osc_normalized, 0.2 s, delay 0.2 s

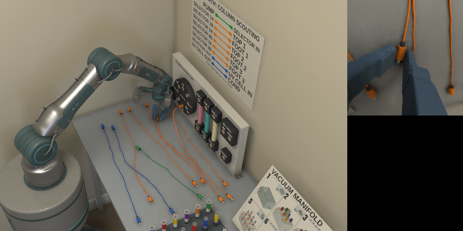R 650 89 12, -11 9 -99, -78 61 15, 17. Base. Camera -201 -1169 1451, 44 58 -69, 79 -61 0

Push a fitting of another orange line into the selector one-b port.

[-0.016, 0.007, 0.000, 0.065, 0.089, 0.001, 0.63, 0.000, 0.000, 0.000]
